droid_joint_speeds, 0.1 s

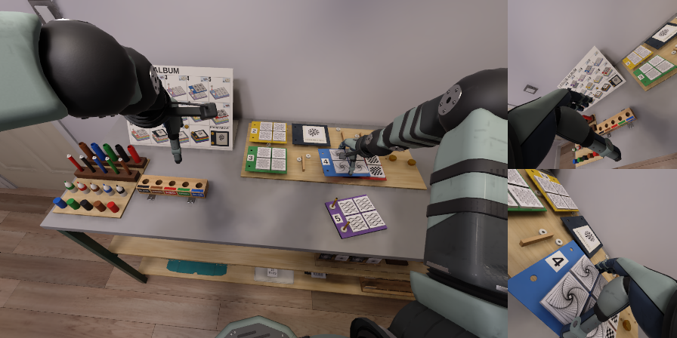R joints 125 27 -14 89 -8 4 -17, 567 -432 875, 0 0 -100, 98 -21 0, 81, tips 13 -20 98, 18 95 101, 3 97 101, -12 110 92. L joints 158 13 53 110 53 -19 3, 475 60 1153, 0 0 -100, -100 0 0, 81, tips 13 10 103, 18 -89 104, 3 -89 105, -11 -90 102. Torso joints 729. Base. Camera 129 -18 1457, 62 -13 -77, -21 -98 0

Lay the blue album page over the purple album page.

[0.55, 0.21, -0.55, 0.79, -0.48, 0.15, -0.78, 0.00, 0.000, 0.000, 0.000, 0.000, 0.000, 0.000, 0.000, 0.000, 0.000, 0.000, 0.000, 0.000, 0.00, 0.00, 0.00, 0.00, 0.00, 0.00, 0.00, 0.00, 0.000, 0.000, 0.000, 0.000, 0.000, 0.000, 0.000, 0.000, 0.000, 0.000, 0.000, 0.000, 0.000, 0.000, 0.000, 0.00]
